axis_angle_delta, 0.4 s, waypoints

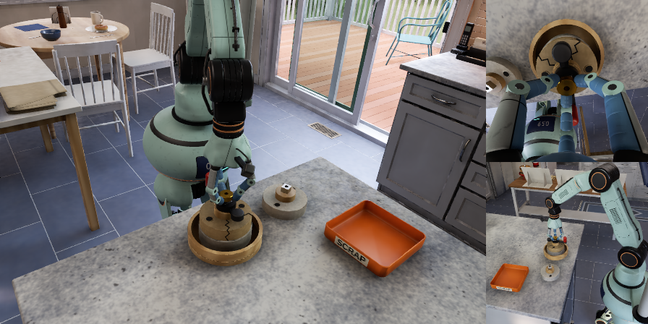R 442 -201 133, 0 0 -100, -65 -76 0, 24, tips 0 -20 147, 17 11 146, -17 9 146. Base. Camera 960 -570 617, -66 52 -53, 60 80 5

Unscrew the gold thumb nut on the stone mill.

position: 0.0 0.0 0.1; rotation: 0.01 0.01 1.00 50.6; gripper: 0.9; thumb: 0.0 1.0 -0.4; index: -1.1 -0.9 -0.6; middle: 1.3 -0.6 -0.6
